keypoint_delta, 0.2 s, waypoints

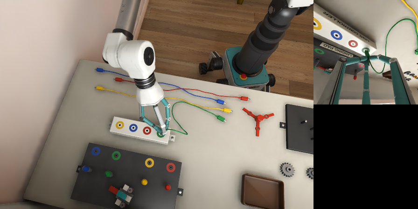R 8 704 189, 22 86 -46, 97 -25 -2, 4, tips 0 -1 199, 9 14 199, -6 6 201. Base. Camera 1556, -1 93 38, 100 1 0

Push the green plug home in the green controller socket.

R498516500504499502495502502t500507497i494488497m512490494 B500500500
